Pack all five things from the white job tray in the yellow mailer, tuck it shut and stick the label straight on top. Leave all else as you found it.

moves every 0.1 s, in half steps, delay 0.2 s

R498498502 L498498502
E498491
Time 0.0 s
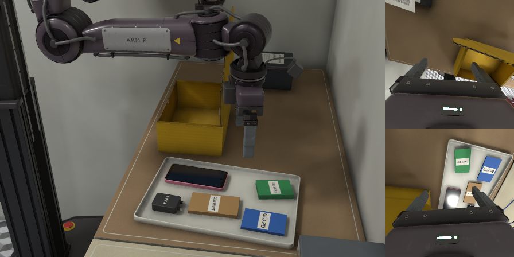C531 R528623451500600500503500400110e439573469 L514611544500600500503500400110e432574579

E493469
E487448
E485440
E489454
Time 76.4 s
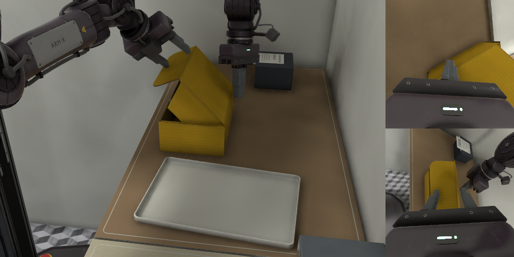C531 R493602509556566549580441487054e428565398 L530629510499596471436477427000e469541565

hold
L494506492500502500500
R500502500 L492514486
R502512500 L492518484
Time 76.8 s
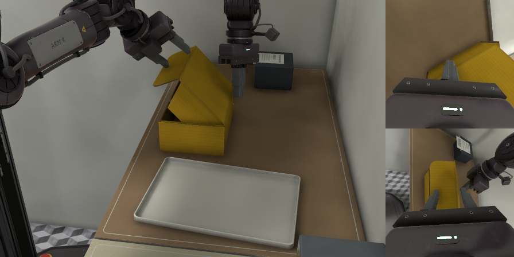C531 R493602509556566549580441487054e428565398 L530628510499596471436477427000e469541565

R508522498500502500500 L492518486
R510528498 L490514490
R510530498 L490508496
R510530500
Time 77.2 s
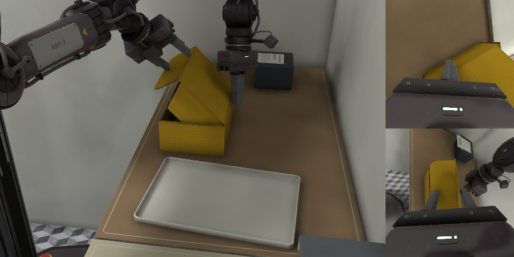C531 R493604509556567549580442487054e428565399 L529632507498596471435477427000e469542562

R510530500 L490504500
R506530500
R500530500
R494530500
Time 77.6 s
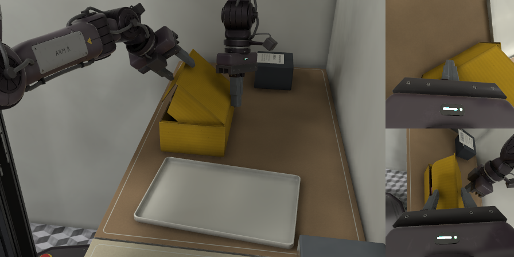C531 R495610509556567549580442487054e428565400 L528633506499596471435477427000e468543562

R494530500
R496530500
R498528500
R500518500
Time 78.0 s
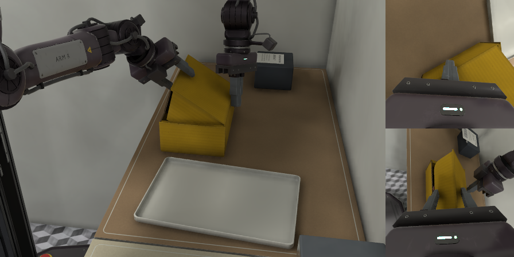C531 R495617509557566549580442487055e427566401 L528633506499596471435477427000e468543562

R498506500500502500505
R492490500
R482478502 L490504500502502502500
R480472504
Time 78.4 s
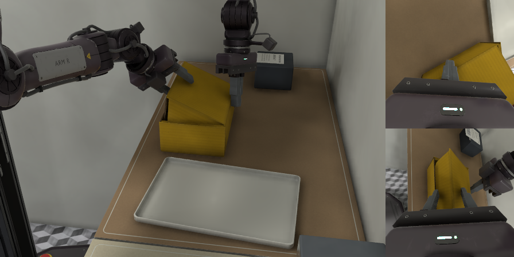C531 R494620509557566549580441487055e427566402 L528633506499596471435477427000e468543562

R480476504
R488486502
hold
hold
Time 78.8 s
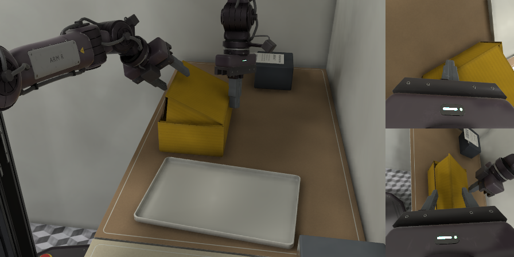C531 R491616509557567548580442486060e426566401 L527633506498596472435477428000e468543562

hold
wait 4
R496500502 L498498504
hold
hold
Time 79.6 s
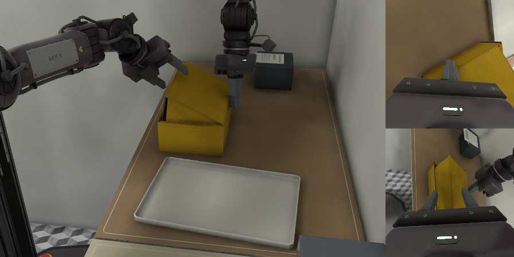C531 R491615509557566548580442486060e425566401 L527633506498596471435477428000e468543562

hold
R492514504 L504480510494494498524
R486528506500498498500 L512464520490488498500
R482534506 L514458534486482496500
